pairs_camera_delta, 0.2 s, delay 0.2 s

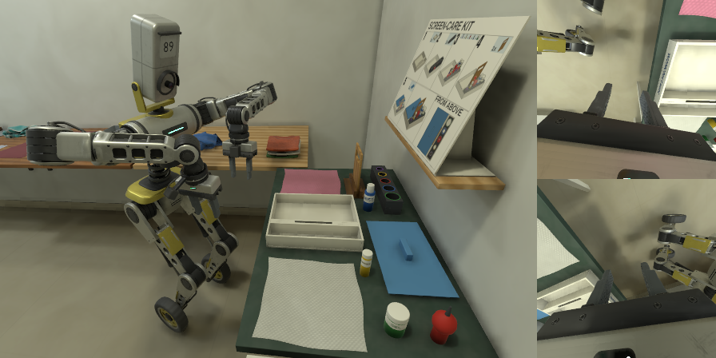R -177 94 789, 10 80 60, -94 -12 33, 50. L -97 -15 972, 2 93 37, 94 12 -33, 50. Base. Camera 619, -6 -87 -49

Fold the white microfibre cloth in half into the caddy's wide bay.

R: position x=+1 y=+0 z=+0 rotation rx=+0.0 ry=-0.1 rz=+0.1 | L: position x=+1 y=+1 z=+0 rotation rx=+0.1 ry=-0.1 rz=+0.1 | base forward=+114 left=+1 turn_left=+1.1
